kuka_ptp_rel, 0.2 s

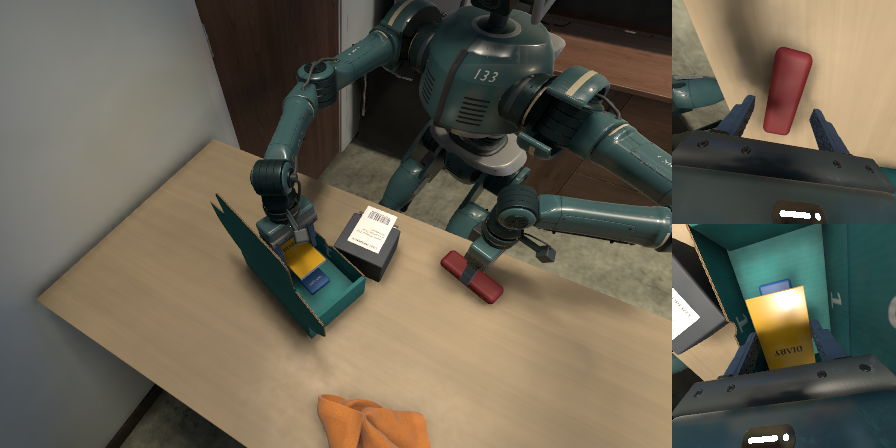R joints 90 -2 -86 39 -86 87 -51, 596 14 88, -1 16 -99, 100 3 -1, 69. L joints 107 77 -112 135 -91 84 149, 310 286 61, -1 0 -100, 100 3 -1, 77. Torso joints 308. Base. Camera 780 377 734, -37 -46 -81, -77 64 -1

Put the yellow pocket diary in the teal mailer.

R: PTP_REL {A1 -3.14, A2 0.03, A3 -1.16, A4 0.00, A5 -1.15, A6 -3.12, A7 -0.39}
R: GRIP(60.6)
L: PTP_REL {A1 -0.66, A2 -1.17, A3 -4.45, A4 -0.49, A5 -3.54, A6 -3.79, A7 0.85}
